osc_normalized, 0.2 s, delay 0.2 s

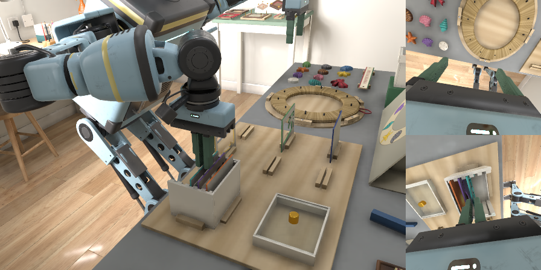R 486 -421 117, 0 0 -100, -100 0 0, 7. L 469 249 211, 0 0 -100, 0 -100 0, 110. Base. Camera 764 -897 474, -44 76 -48, 88 48 -5

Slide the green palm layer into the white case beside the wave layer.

[0.064, 0.251, 0.003, 0.000, 0.000, 0.000, 0.84, 0.000, 0.000, 0.000, 0.000, 0.000, 0.000, -1.00, 0.000, 0.000, 0.000]
